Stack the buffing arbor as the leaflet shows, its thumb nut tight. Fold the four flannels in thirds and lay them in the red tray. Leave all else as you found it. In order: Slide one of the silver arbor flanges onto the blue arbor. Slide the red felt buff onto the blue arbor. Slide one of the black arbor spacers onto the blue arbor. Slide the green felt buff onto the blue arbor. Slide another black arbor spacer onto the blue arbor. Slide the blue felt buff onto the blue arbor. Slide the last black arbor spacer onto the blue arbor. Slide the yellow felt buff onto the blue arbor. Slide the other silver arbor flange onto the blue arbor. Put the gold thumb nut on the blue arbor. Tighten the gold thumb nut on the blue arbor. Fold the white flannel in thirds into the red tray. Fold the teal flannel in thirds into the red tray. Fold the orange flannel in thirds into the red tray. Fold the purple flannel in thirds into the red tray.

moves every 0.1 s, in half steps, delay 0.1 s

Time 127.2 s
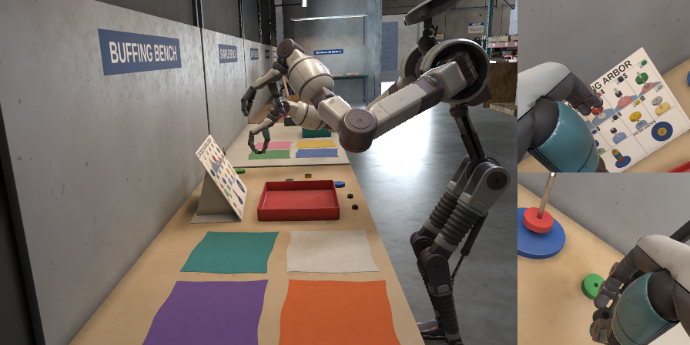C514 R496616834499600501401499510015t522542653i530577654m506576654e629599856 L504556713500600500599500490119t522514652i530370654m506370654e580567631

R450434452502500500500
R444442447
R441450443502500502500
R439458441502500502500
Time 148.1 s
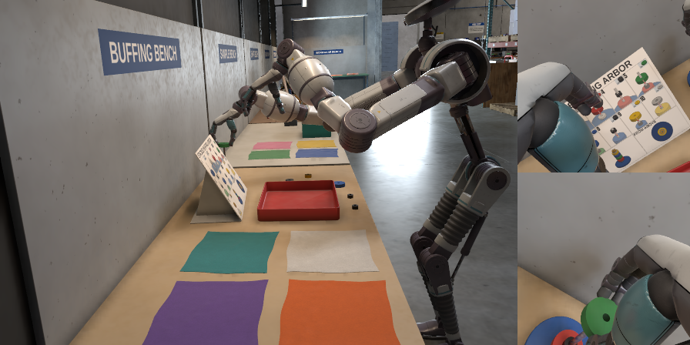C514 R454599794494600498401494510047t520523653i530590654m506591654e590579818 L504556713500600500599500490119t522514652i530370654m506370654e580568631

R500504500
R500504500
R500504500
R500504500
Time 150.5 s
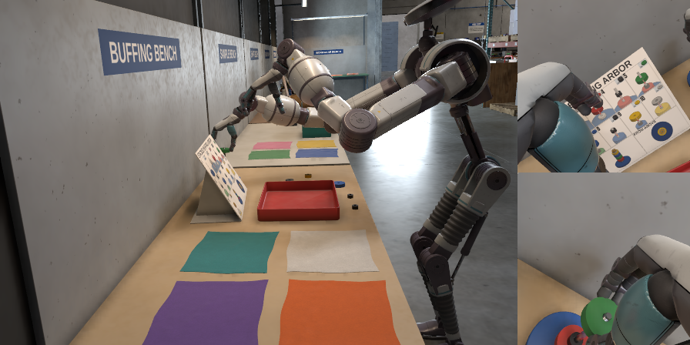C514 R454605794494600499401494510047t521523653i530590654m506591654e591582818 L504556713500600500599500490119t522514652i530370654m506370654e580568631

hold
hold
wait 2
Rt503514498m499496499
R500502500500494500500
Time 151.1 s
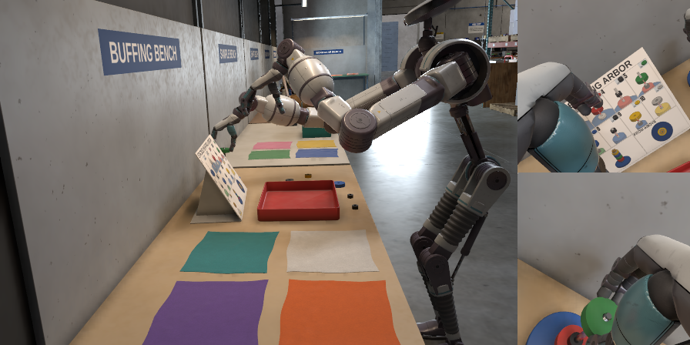C514 R454605794494600499401494510047t521523653i530590654m506591654e591582818 L504556713500600500599500490119t522514652i530370654m506370654e580567631

R500502498500482500500
R498502498500474500500
R498502500498472500500
R500502500498476500500
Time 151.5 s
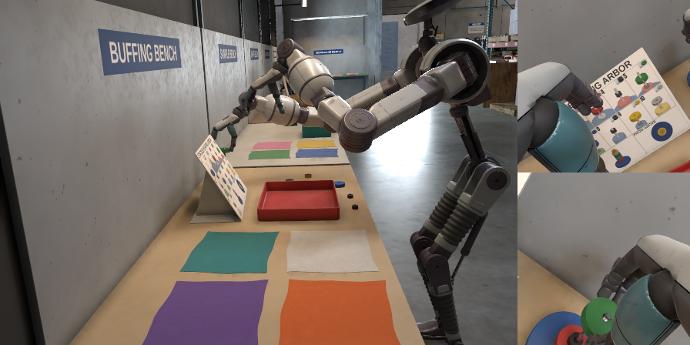C514 R454605794494600498400494497047t522523653i530590654m505590654e591581819 L505556713500600500599500490119t522514652i530370654m506370654e580568631

R500500498500482500500
hold
R500500498500500500500
R500500498498508500500
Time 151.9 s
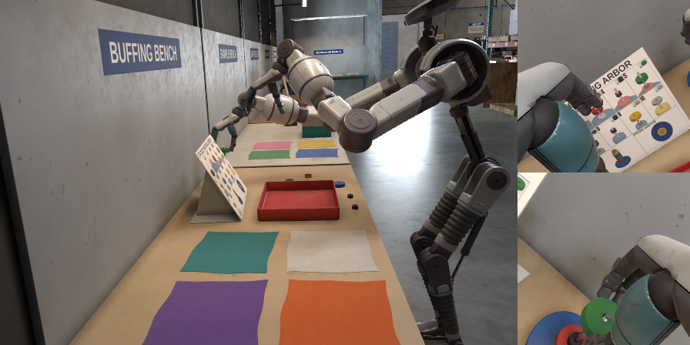C514 R454605794494600498401494487047t522523653i530590654m505590654e591580820 L504556713500600500599500490119t522514652i530370654m506370654e580568631

R500500498498516500500
R500500498500524500500
R498500498502530502500
R498500500502534502500
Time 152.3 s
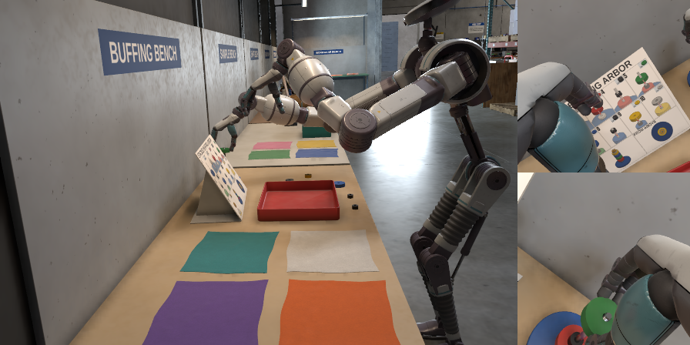C514 R454605794494600498400494502047t522523653i530590654m505590654e591582819 L504556713500600500599500490119t522514652i530370654m506370654e580567631

R498500500500536500500t501514498
R498500500500534500500
R498500500500530500500
R498502500502524500500
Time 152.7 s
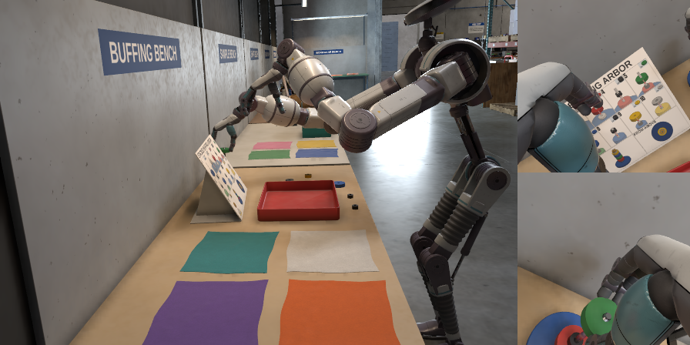C514 R453605794494600499403494525047t521523653i530590654m505590654e591583815 L504556713500600500599500490119t522514652i530370654m506370654e580567631

R498502502502518500500
R500502500
R500502500500502500500
R500502500500492500500
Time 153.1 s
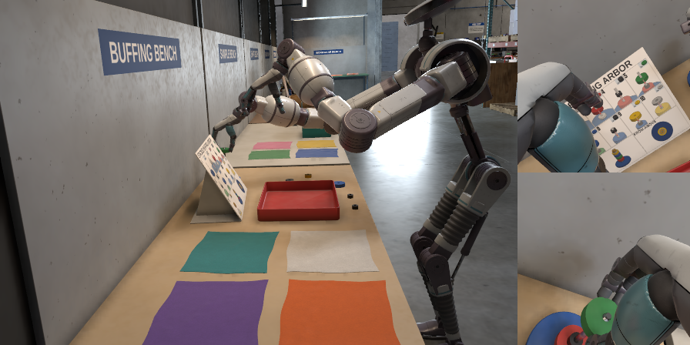C514 R453605794494600500406494532047t521523653i530590654m505590654e590582814 L505556713500600500599500490119t522514652i530370654m506370654e580567631

R502502500500484500500
R502502500500476500500
R500502500500470500500
R500502500500472500500
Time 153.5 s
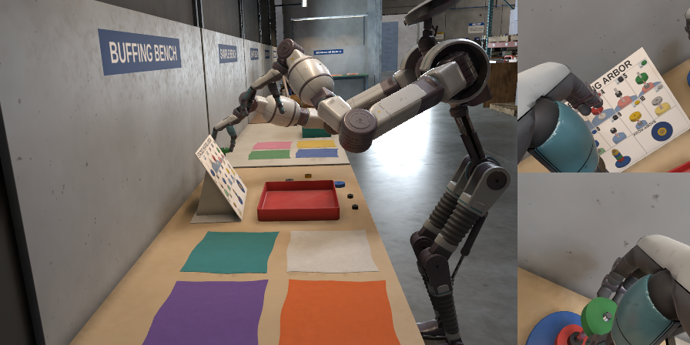C514 R454606794494600499402494517047t521523653i530591654m505591654e591583816 L504556713500600500599500490119t522514652i530370654m506370654e580568631

hold
hold
hold
hold
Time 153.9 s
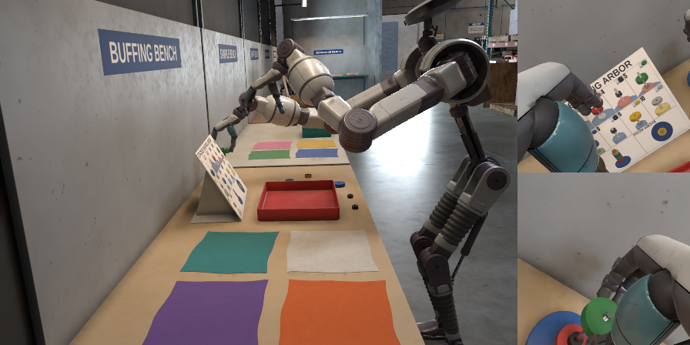C514 R454606794494600499401494510047t521523653i530591654m505590654e591582817 L504556713500600500599500490119t522514652i530370654m506370654e580567631

R500506500
R500510500
R500514498
R500512498
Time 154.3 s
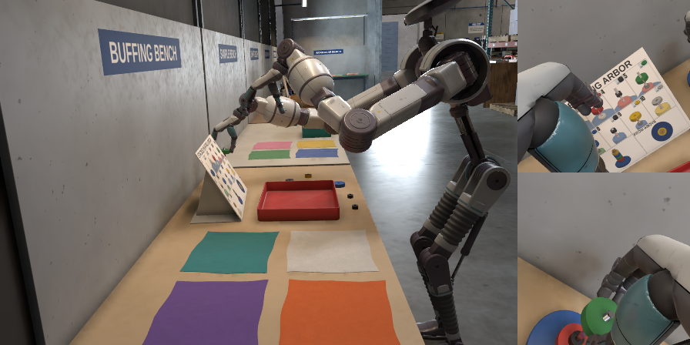C514 R454607794494600499401494510047t521523653i530591654m505591654e592583817 L504556713500600500599500490119t522514652i530370654m506370654e580567631

R500512500
R500512500
R500512500
R500512498
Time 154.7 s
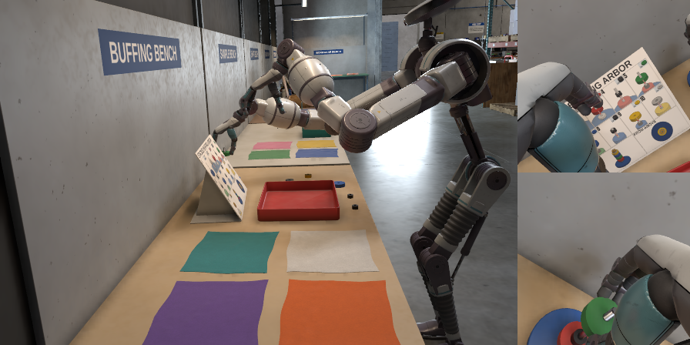C514 R454609794494600499401494510047t521523653i530591654m505591654e592584817 L504556713500600500599500490119t522514652i530370654m506370654e580568631

R500514498
R500514500
R500498500
hold
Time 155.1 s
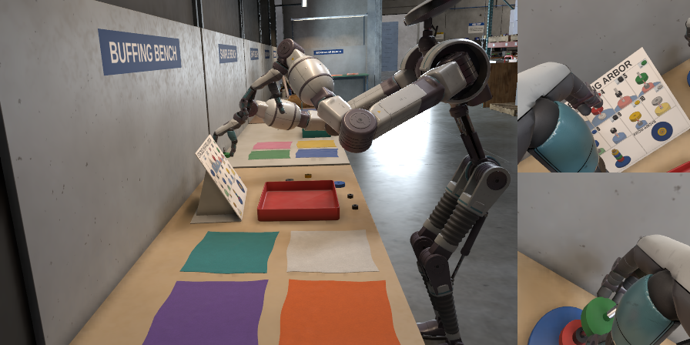C514 R454612794494600499401494510047t521524653i530591654m505591654e592585817 L504556713500600500599500490119t522514652i530370654m506370654e580568631

hold
hold
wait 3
R498500500502500498500
R498504500t500514498m501496499
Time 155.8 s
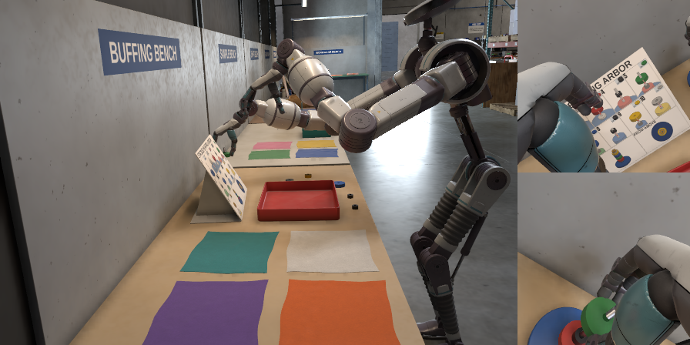C514 R454611794494600499401494510047t521523653i530591654m505591654e592584817 L504556713500600500599500490119t522514652i530370654m506370654e580567631

R500508498502500498500
R500512500
R500514500
R500516500
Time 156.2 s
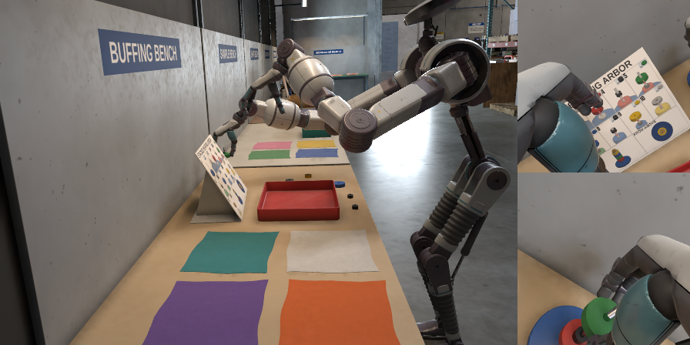C514 R454612794495600500401495510047t520523653i530590654m506591654e592584816 L504556713500600500599500490119t522514652i530370654m506370654e580568631

R500514500
R500512500
R500512500
R500512500t502514498
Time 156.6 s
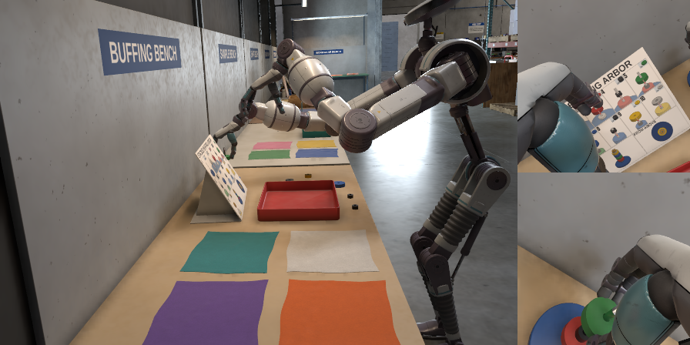C514 R454615794495600500401495510047t520523653i530590654m506591654e592585816 L504556713500600500599500490119t522514652i530370654m506370654e580567631

R500512500
R500512500
R500514500
R500514500
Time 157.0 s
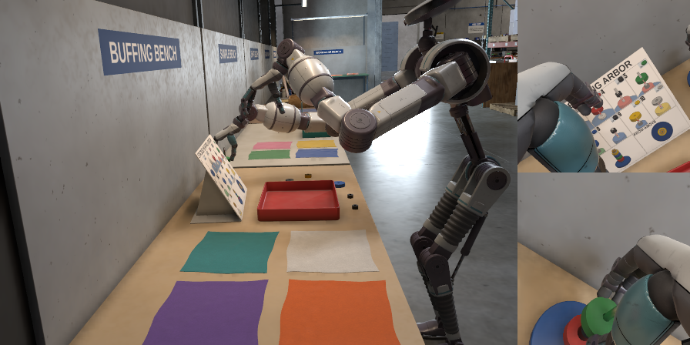C514 R454617794495600500401495510047t520523653i530590654m506591654e593586815 L504556713500600500599500490119t522514652i530370654m506370654e580567631

R500512500
R500512500
R500512500
R500514500
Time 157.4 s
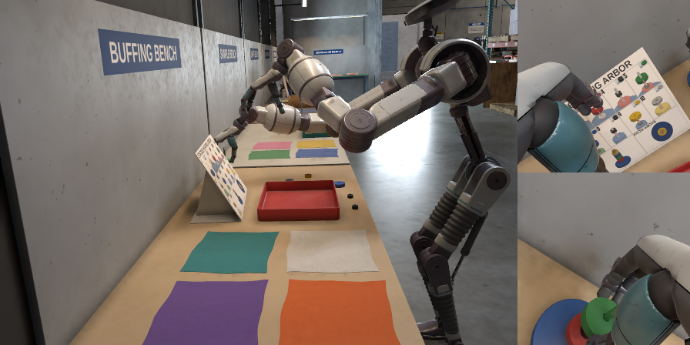C514 R454620794495600500401495510047t520523653i530590654m506591654e593587815 L504556713500600500599500490119t522514652i530370654m506370654e580568631

R500512500
R500512500t503514498
R500512500
R500512500
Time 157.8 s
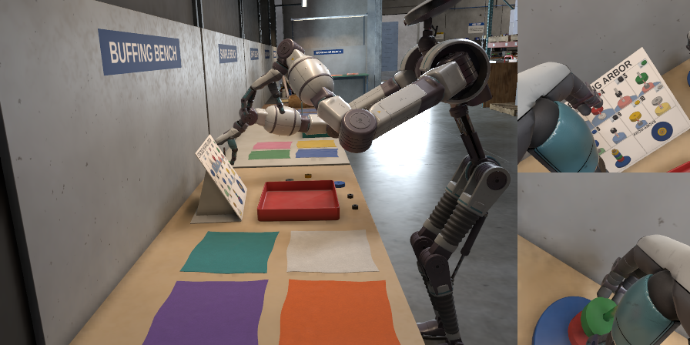C514 R454622794495600500401495510047t521523653i530590654m506591654e593587815 L504556713500600500599500490119t522514652i530370654m506370654e580567631

R500514500
R500512498
hold
hold
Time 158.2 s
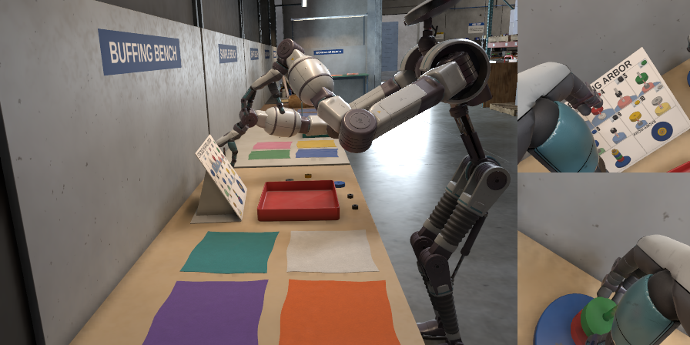C514 R454625794495600500401495510047t521523653i530591654m506591654e594588814 L504556713500600500599500490119t522514652i530370654m506370654e580567631

R500502500t502510499i500493499m500497500
Rt500503500i500497500m500499500
Rt500499500i500501500m500501500
hold
Rt500499500i500501500m500501500
Rm500501500
Rt501498500i500502500m500503500
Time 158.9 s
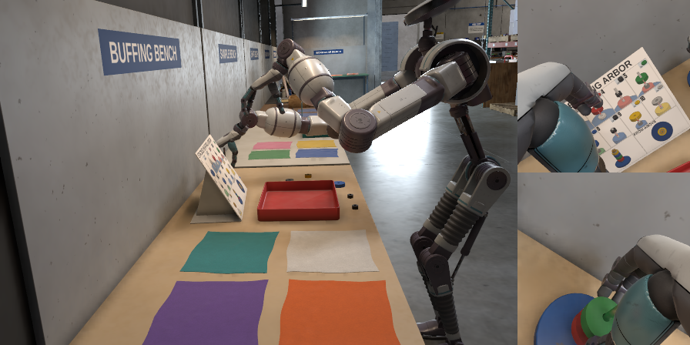C514 R454625794495600500401495510051t520521653i530593655m506592654e594588814 L504556713500600500599500490119t522514652i530370654m506370654e580568631

Rt501494500i500507500m500508500
Rt501491500i500511500m500510500
Rt500494500i500507500m500506500
Rt500498500
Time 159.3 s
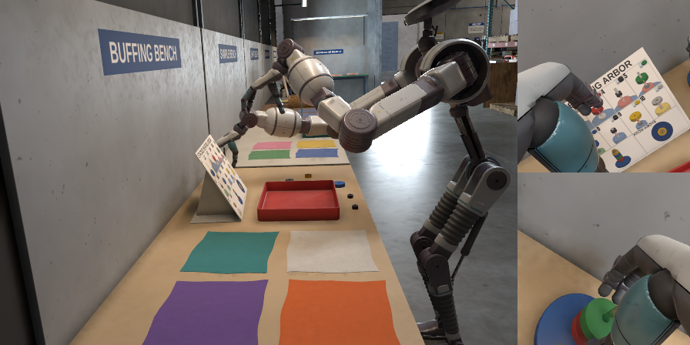C514 R454625794495600500401495510067t521514653i530602655m506601654e594588814 L504556713500600500599500490119t522514652i530370654m506370654e580567631

hold
R500498500
R500482500
R500462500
R500434500
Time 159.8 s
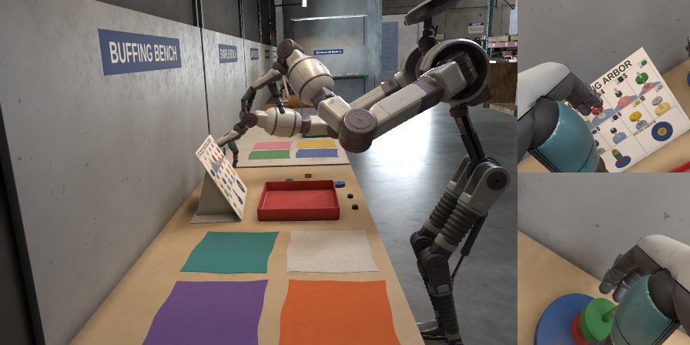C514 R454623794495600500401495510069t521513653i530603655m506602654e593587815 L504556713500600500599500490119t522514652i530370654m506370654e580568631

R500418500
R500408500
R500414500
R500428500
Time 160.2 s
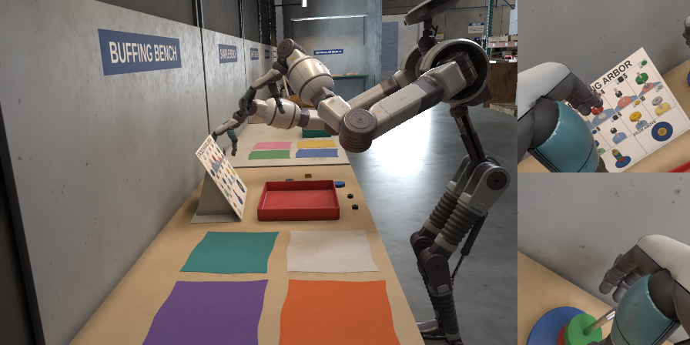C514 R454606794495600500401495510069t521513653i530603655m506602654e590582816 L504556713500600500599500490119t522514652i530370654m506370654e580567631

R500448500
R500474500e493482507
Re497490506
hold
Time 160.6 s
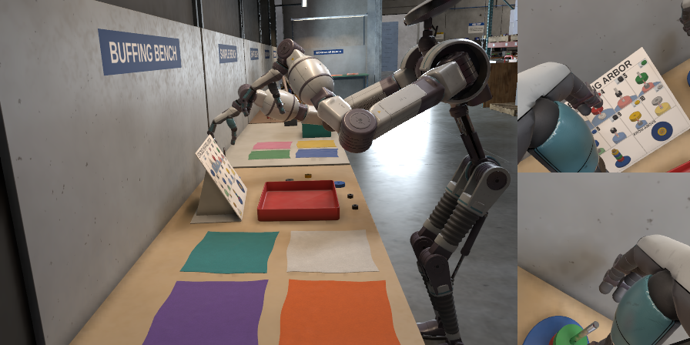C514 R454597794495600500401495510069t521513653i530603655m506602654e589578817 L504556713500600500599500490119t522514652i530370654m506370654e580567631

hold
R514498495
R531496491
R553498486
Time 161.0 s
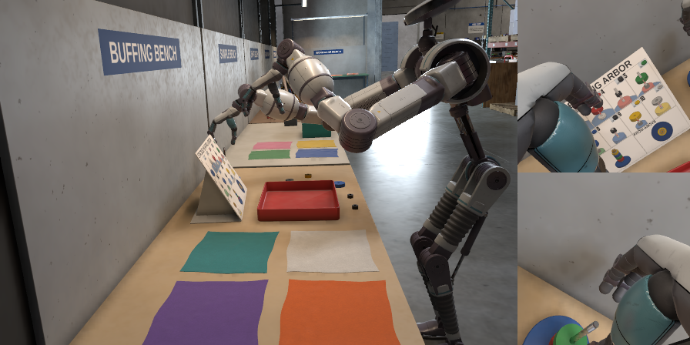C514 R456596793495600500401495510069t521513653i530603655m506602654e591580818 L504556713500600500599500490119t522514652i530370654m506370654e580567631

R570498484t500503500i500498500m500498500
R586498477500498498500t500506500i500495500m500495500
R597498472500494498500t500509500i500492500m500492500
R603502469500484498500t500511500i500490500m500490500
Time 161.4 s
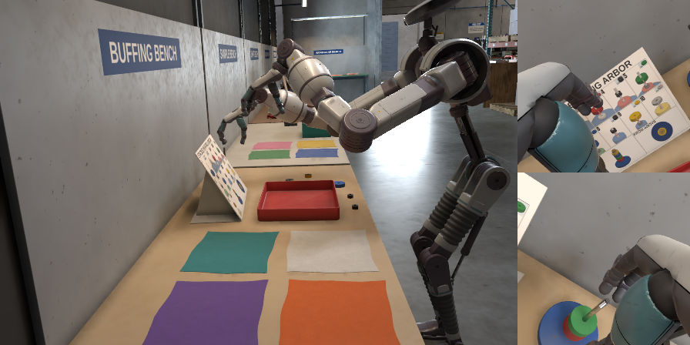C514 R471596789495600500401495509062t521517653i530599655m506599655e600591824 L504556713500600500599500490119t522514652i530370654m506370654e580567631

R603506467500476498500t500503500i500495500m500495500
R601508466500472496500t500503500i500495500m500495500e551538540
R600510462498470496500t500498500i500499500m500499500
R600516460498470496500t500503500i500497500m500498500
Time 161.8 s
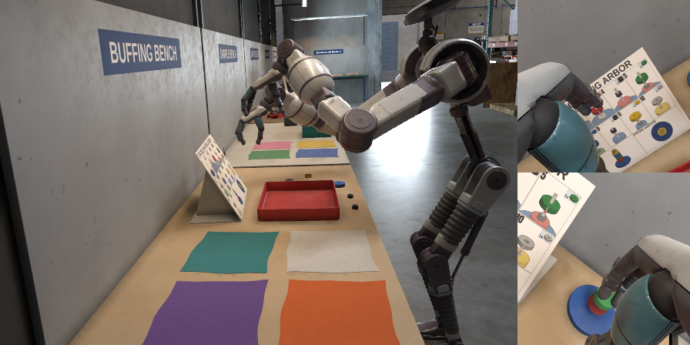C514 R492597782494600501400494493047t521524653i530591655m506591654e611601832 L504556713500600500599500490119t522514652i530370654m506370654e580567631

R598520458500470496500t500501500
R596522456500470496500
R594522456500470496500t500506499i500496499m500498499
R596524454498470496500t500502500i499500500m500499500
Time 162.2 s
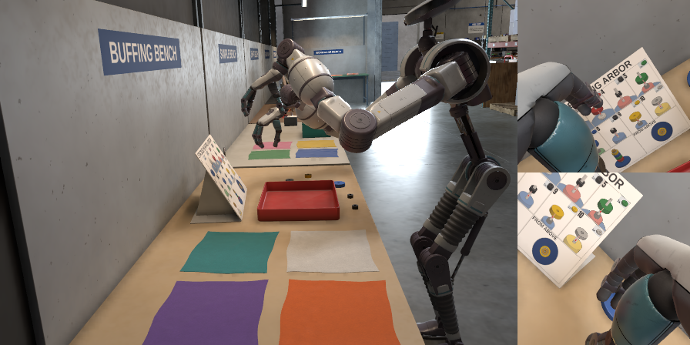C514 R509600775495600500403495475044t521525653i530589655m506590654e619606836 L504556713500600500599500490119t522514652i530370654m506370654e580567631

R596524454498470496500i500501500m500500501
R596524456500470496500m500501500
R594522454500470496500i500501500
R594522454500470496500
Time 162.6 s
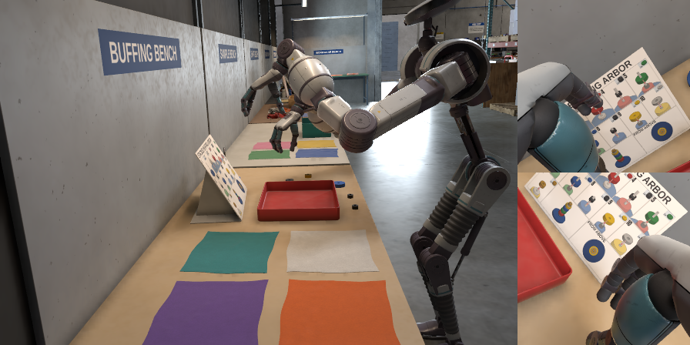C514 R532605764496600500412496453042t521527653i530589655m506589654e631613840 L504556713500600500599500490119t522514652i530370654m506370654e580567631

R594524454498470496500
R593524450498470496500
R587522443500470498500
R582522435500470498500
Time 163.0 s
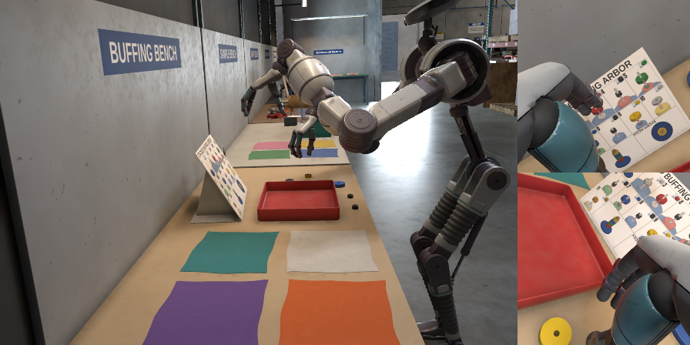C514 R549610756497600499422497438042t521527653i530589655m506589654e637616842 L504556713500600500599500490119t522514652i530370654m506370654e580567631

R578522428500470496500
R573522424500470496500
R567520419500470498500
R561520415498470498500
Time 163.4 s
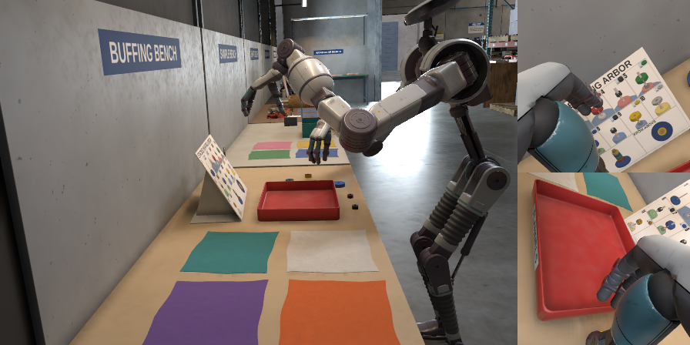C514 R567615739498600500439499421042t521527653i530589655m506589654e640620838 L504556713500600500599500490119t522514652i530370654m506370654e580567631

R558520413498470498500
R556522410498470498500
R556526412500472498500
R553536416500478498500
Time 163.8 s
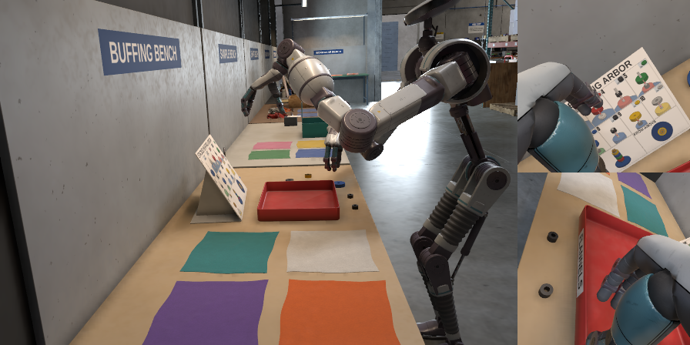C514 R579619721499600500457499410042t521527653i530589655m506589654e637623828 L504556713500600500599500490119t522514652i530370654m506370654e580567631

R549546424500484498500
R537558441498490500500
R523564460498496500500
R512558479
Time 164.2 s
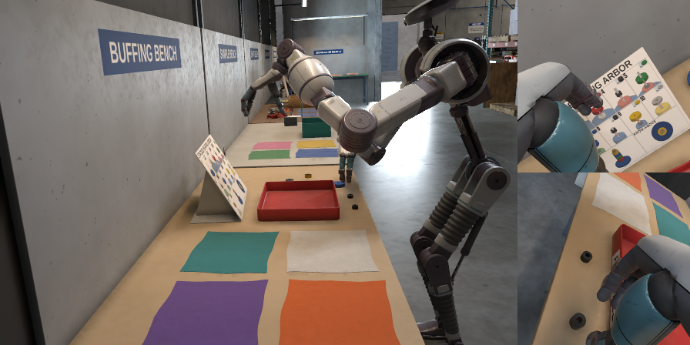C514 R588630707500600500467500406042t521527653i530589655m506589654e640628821 L504556713500600500600500490119t522514652i530370654m506370654e580567631

R503542490
R500522498
R500508500
hold
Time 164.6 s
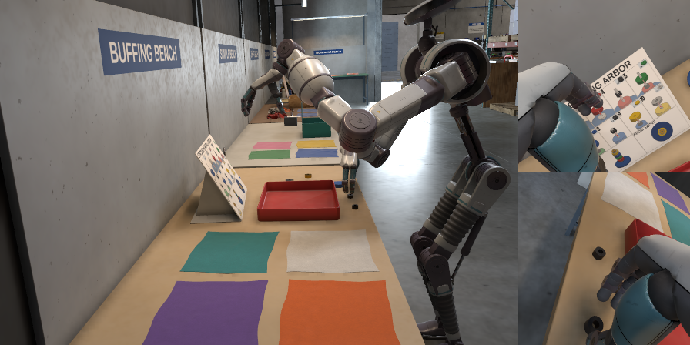C514 R589637705500600500466500406042t521527653i530589655m506589654e643629821 L504556713500600500599500490119t522514652i530370654m506370654e580567631

hold
R500502500
R500506502
R502510504
R501512506
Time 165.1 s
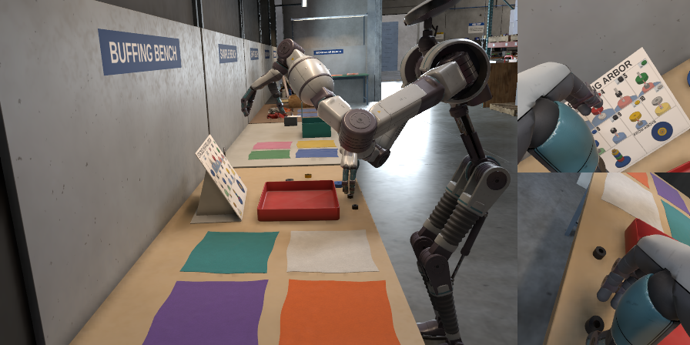C514 R589638705500600500466500406042t521527653i530589655m506589654e644629821 L504556713500600500599500490119t522514652i530370654m506370654e580567631

R502512504
R502512504
R500512502
R500512500
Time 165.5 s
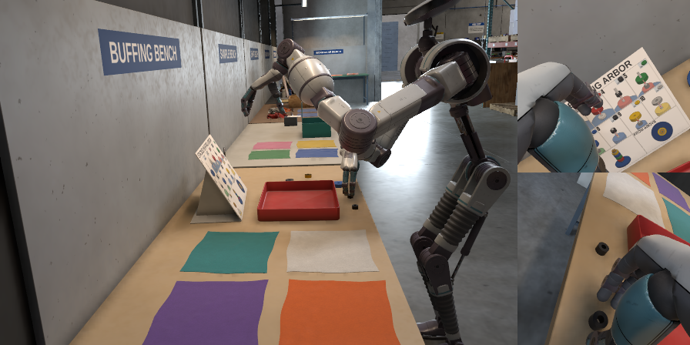C514 R589640706500600500466500406042t521527653i530589655m506589654e646630823 L504556713500600500599500490119t522514652i530370654m506370654e580567631

R500510500
R500508500
R500506500
R500504500
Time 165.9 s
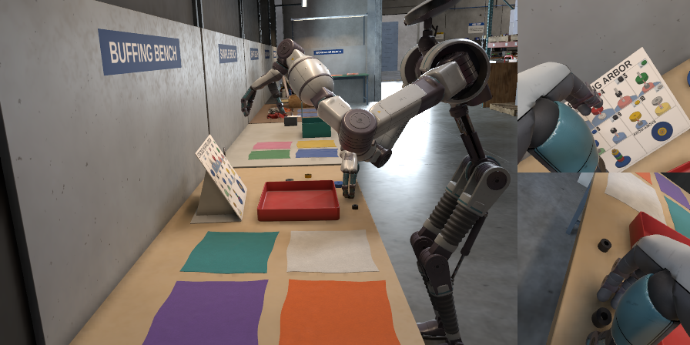C514 R589643706500600500466500406042t521527653i530589655m506589654e646630823 L504556713500600500599500490119t522514652i530370654m506370654e580567631

R500504500
R500504500
R500504500
R500504500
